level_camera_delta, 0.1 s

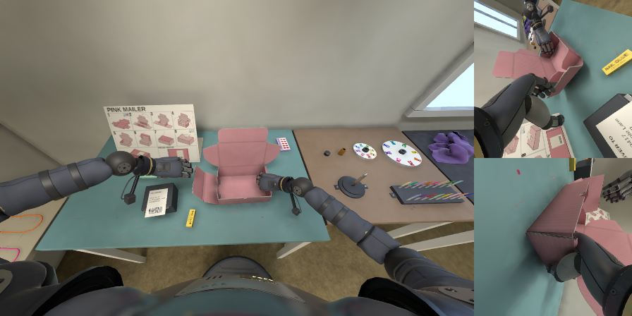R 135 677 386, 0 74 67, -100 5 -6, 5, tips 14 34 123, 21 55 123, 4 53 125, -12 55 121, -28 54 109. L -234 550 345, -3 91 42, -100 0 -6, 56, tips 15 -11 124, 21 -82 126, 4 -82 125, -12 -83 122, -27 -85 109. Base. Head 2 52. Camera 1499, 0 79 62, 100 0 0

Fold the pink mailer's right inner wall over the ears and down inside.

R500509502502499501495t503513496i500500499m500495498r500501500l500500500 L501501502500500500501t500500501m500500500r500500500l500500500 B500500500 E499500
